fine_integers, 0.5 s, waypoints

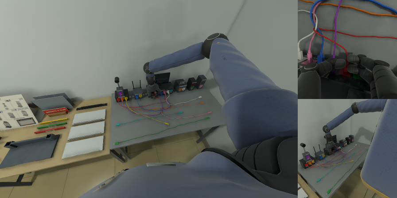R 803 -225 824, 6 -19 -98, -8 98 -20, 1, tips 0 -15 158, 15 8 159, -15 10 161. Base. Head -12 50. Camera 130 -22 1615, 63 -13 -77, -21 -98 0
80343,-22514,82428,-1271,30674,-3006,149,0,-1489,15813,1517,807,15948,-1517,1011,16062,0,0,0,-2104,8740

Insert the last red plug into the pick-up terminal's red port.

81817,-22443,82797,-1246,30617,-2965,0,0,524,14491,1517,-880,14924,-1517,-856,14874,11,1,-2,-2102,8740
